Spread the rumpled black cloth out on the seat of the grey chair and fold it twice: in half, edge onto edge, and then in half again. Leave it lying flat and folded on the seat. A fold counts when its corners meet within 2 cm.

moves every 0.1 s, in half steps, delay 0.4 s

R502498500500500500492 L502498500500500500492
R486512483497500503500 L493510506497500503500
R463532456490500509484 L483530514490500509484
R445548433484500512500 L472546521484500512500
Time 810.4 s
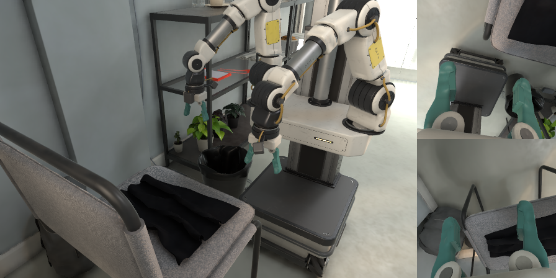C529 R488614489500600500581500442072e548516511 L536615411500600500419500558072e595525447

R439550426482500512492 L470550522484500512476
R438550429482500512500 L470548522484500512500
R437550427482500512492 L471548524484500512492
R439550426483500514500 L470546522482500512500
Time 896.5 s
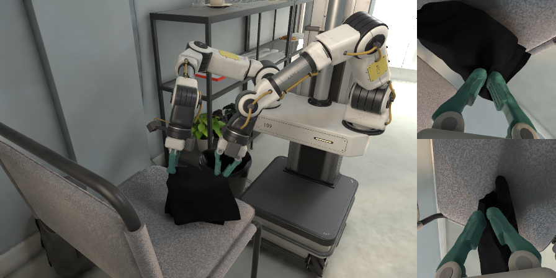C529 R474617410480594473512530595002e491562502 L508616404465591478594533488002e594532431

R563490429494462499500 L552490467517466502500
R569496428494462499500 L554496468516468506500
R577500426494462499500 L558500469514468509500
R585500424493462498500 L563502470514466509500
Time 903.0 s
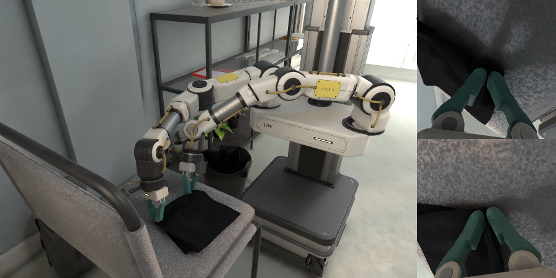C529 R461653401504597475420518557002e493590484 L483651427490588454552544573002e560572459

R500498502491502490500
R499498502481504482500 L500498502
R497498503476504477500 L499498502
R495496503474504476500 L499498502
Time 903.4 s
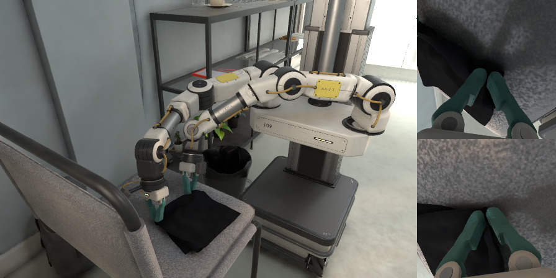C529 R461652401504597476420517557002e493590484 L483651427489588454552544573002e560572459

R495496505474504476500 L499498502500500502500
R495496505474506476500 L499498502
R497494505474504476500 L499496502
R497494505474504476500 L499498502
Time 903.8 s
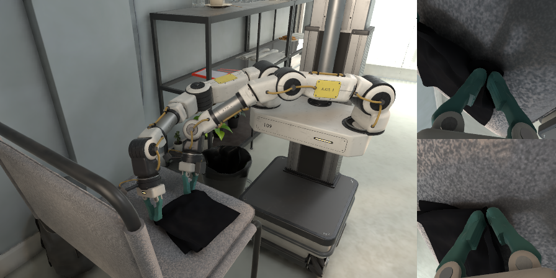C529 R461652401515592464424534556002e492592488 L483651427489588454552544573002e560572459

R497496505474504476500 L499498502
R499496504475504475500 L499498502
R497496505475504475500 L499496502500500502500
R495494505474506476500 L499498502
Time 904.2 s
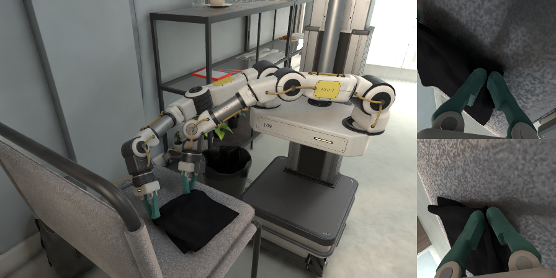C529 R460652402528580447434556550002e491598492 L482651427489588454552544573002e560572459

R497494505474506476500 L499498502
R497494505475504475500 L499498502
R497494505475504475500
R497492505476504477500 L500498502502502500500
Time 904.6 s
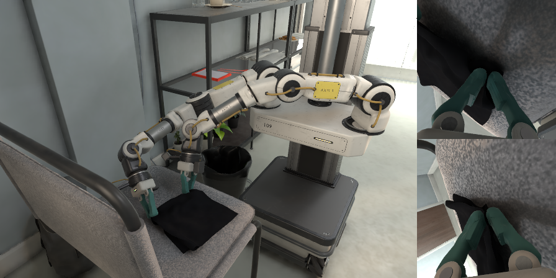C529 R459651403539564434447574540002e492604493 L482651428488588455552544573002e560573459

R501494504484502485500
R502496501 L500498502500500502500
hold
hold
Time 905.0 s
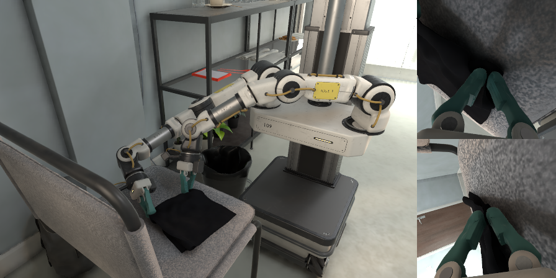C529 R457651404546544423462588528002e495607490 L481651428488588455552544573002e560574459

hold
hold
L504498499
Re501502506
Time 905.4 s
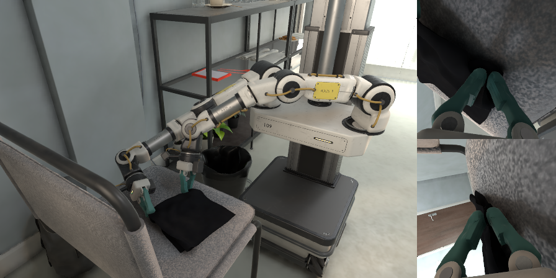C529 R457650404547538420467591523002e498606483 L481651428487589455552544573002e560574459

L504498499
hold
L502496500
hold
L502496500500500500500
hold
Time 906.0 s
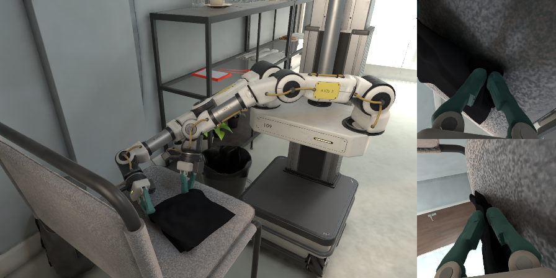C529 R457651404547538420467591524002e497606484 L481651428487589455552544573002e560574459

hold
hold
hold
hold
hold
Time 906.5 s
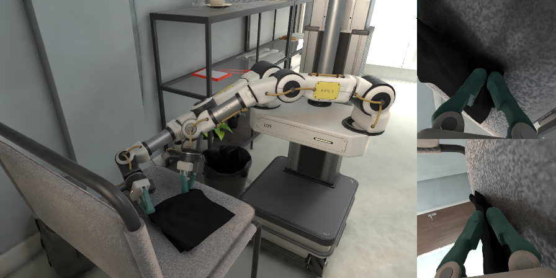C529 R457650404547538421466591523002e498606483 L481651428488589455552544573002e560573459

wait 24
R504496501500502500510
R504494501500502500507
R503492503e495506514
R503492503500500500512e500498498
R503494503e501496494
R501496504e499500502
R498492509e496500507
R495488515e491502514
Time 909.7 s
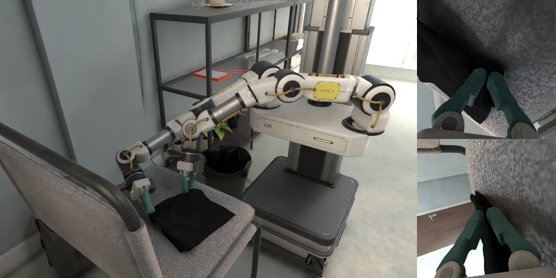C529 R457650404547538420467591524004e496608487 L481651428488589455552544573002e560573459

R488484528e490500525
R484478535500500502500e485500532
R486468526507500511500
R494462510513498520497
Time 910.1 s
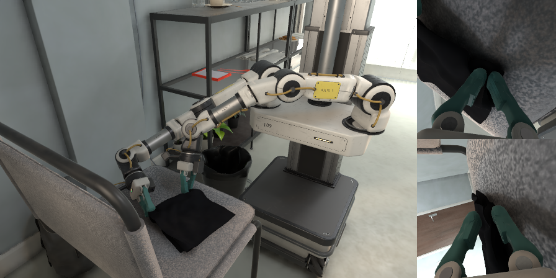C529 R457650405547538420467591524014e496607487 L481651428488589455552544573002e560573459

R504454491518498524500
R508454482521498528496
R510462475524498531500
R514476474524498531500
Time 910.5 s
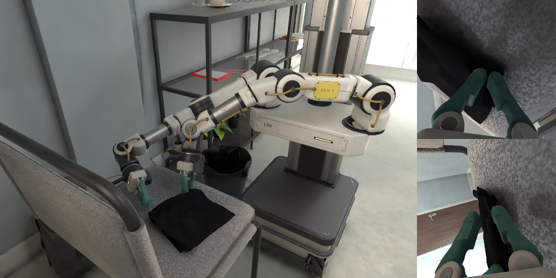C529 R453646410546540421465590525014e493607495 L481651428488589455552544573002e560573459

R521488468524500531500
R530496464522500530497
R541500457522500530500
R552500451522500532500
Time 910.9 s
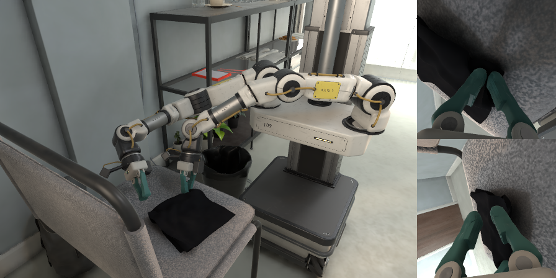C529 R454638408539556427450580535012e490601500 L481651428488589455552544573002e560573459

R563502444524500531500
R571502438524500531495
R580504431524500531500
R579504434521500528500
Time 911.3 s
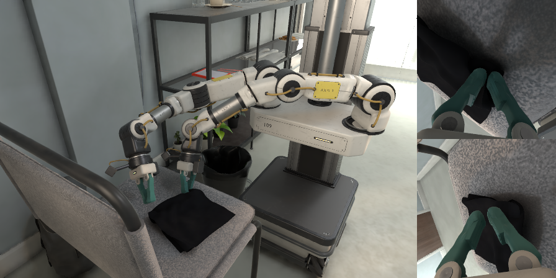C529 R460637400524576440434558547004e489594498 L481651428488589455552544573002e560573459

R557502455513500520500e526472444
Re513484476 Le501502498
hold
hold
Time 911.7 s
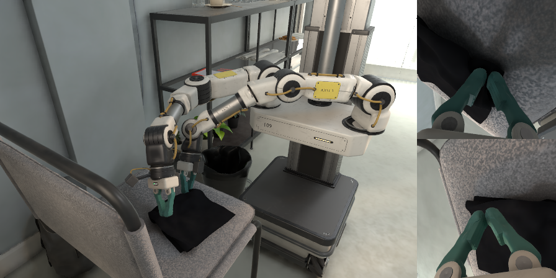C529 R473638388506588454424534555000e492586487 L481651428488589455552544573002e560573459

hold
hold
L502498501500500500510
L502498501502502501505
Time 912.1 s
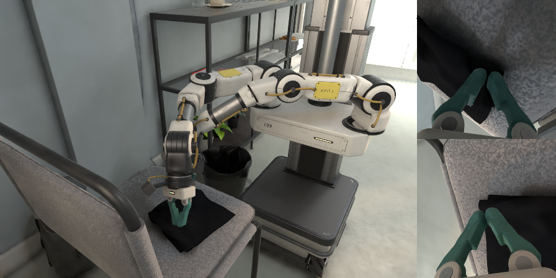C529 R480639382498591459421524557000e495582480 L481651428488589455552544573002e560574458

L502498501503504505510
L500498502506504509500
L503496503507506513519
L503494503509508512500
L505492505509508512519
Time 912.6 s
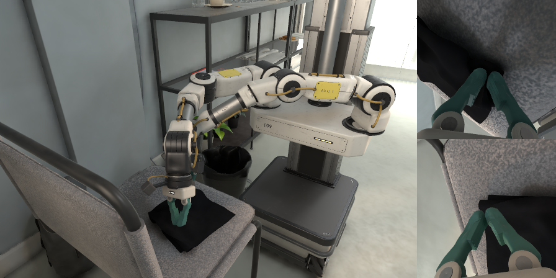C529 R480638382498591459421524556000e495582480 L481651428487589456552544573002e560573458

L504490507512510516500
L506484509513510520503
L512468514515512521500
L518452516518514522500
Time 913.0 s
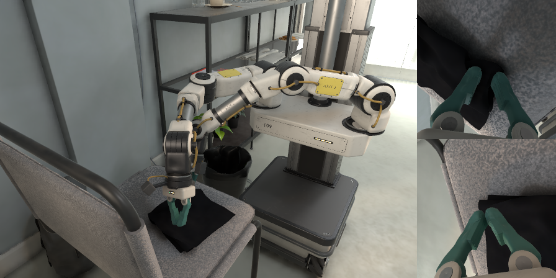C529 R480638382498591459421524556000e495582481 L481651429479590461552544573021e561567457

L535450508522514522500
L555460497526514521500
L581472478529514520500
L599480466531514517500
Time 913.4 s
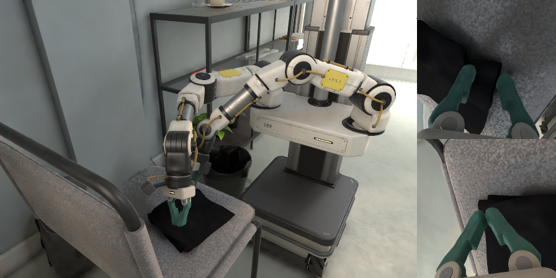C529 R480639382498591459421524556000e495582481 L482648431465589470552544573028e565557455

L601488459530512515500
L597496460529510511500
L593510461529510509500
L591522460530508507500
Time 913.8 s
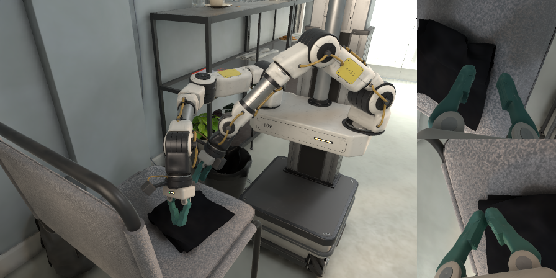C529 R480638382498591459421524556000e495582480 L493640430450586489553540575028e576542444

L591534458530508507500
L583538460529506508500
L554526475518504506500
hold
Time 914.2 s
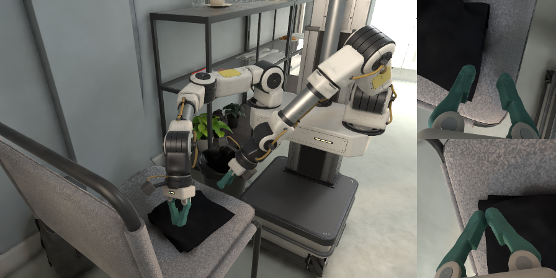C529 R480638382498591459421524556000e495582481 L512639423443582509555529578028e597541418

hold
L500500500
hold
L502498500
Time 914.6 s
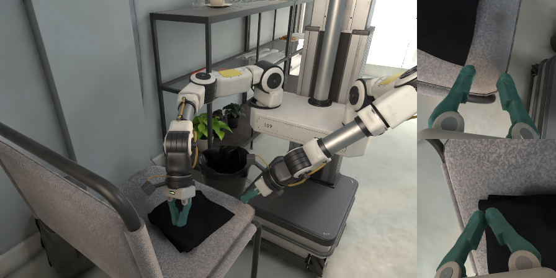C529 R480638382498591459421524556000e495582481 L528646415440576525557518580028e619557400

R504502499
R518526496505500505500
R531554491509500512500
R530564489510500514500
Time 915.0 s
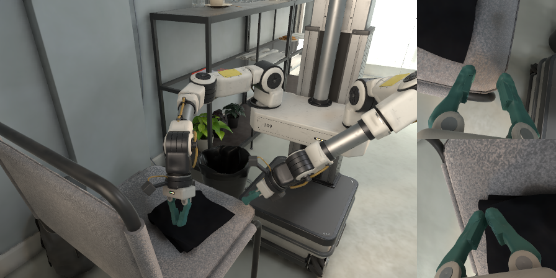C529 R480638382498591459421524556000e495582481 L528646415440576526557518580028e620557399

R519556493507500511500
R509542496
R501528498
R494512493
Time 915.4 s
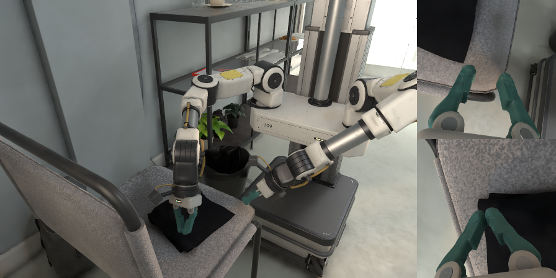C529 R484646381494592462420518557000e496583478 L528646415440576526557518580028e620557400

R489502488
R488498486
R489492490
R495478495
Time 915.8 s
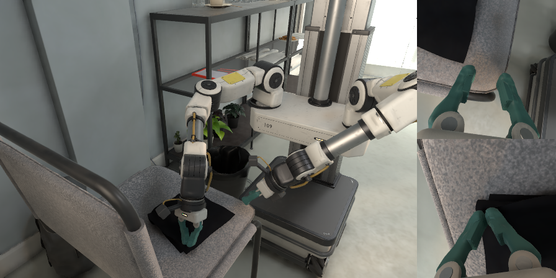C529 R485654379491593465419514558000e499587474 L528646415440576526557518580028e620557400

R494462501498500499500
R489438515494500493500
R485426524493500489500
R489444521494500491500
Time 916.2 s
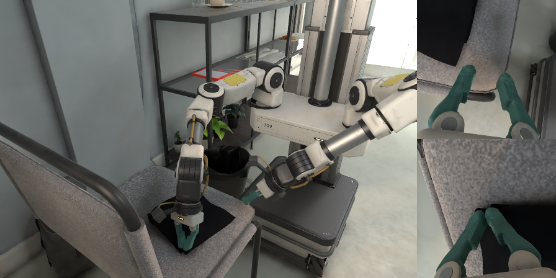C529 R483654377491593465419514557000e501588471 L528646415440576526557518580028e620557400

R496476509
hold
hold
R502498501
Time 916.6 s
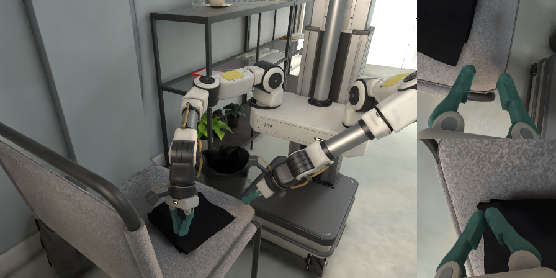C529 R481642380495592461420520557000e498583476 L528646415440576526557518580028e620557399

R508498525502500500500
R519498570504500499500
R525498605505498497500
R530498616507498494500
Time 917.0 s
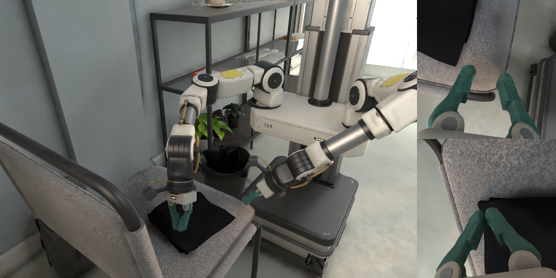C529 R480641380496592461420521557000e497582478 L528646415440576526557518580028e620557400

R532504609507498494500e473486595
R533510605507498496500
R529522594
R520538575503500497500
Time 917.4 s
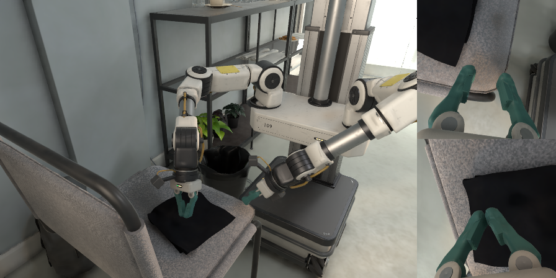C529 R484640394497593462420521557000e491579489 L528646415440576526557518580028e620557399

R511550553
R501554531
R492542518
R487522513
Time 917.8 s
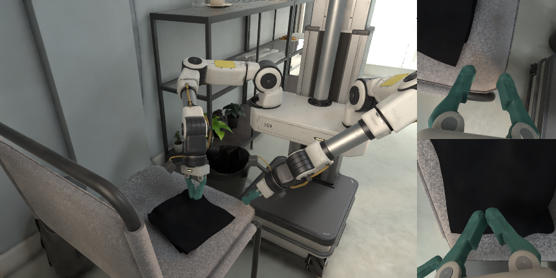C529 R490644414499594465420520557000e487576507 L528646415440576526557518580028e620557399

R481504515
R479498517
R476498518
R472498519
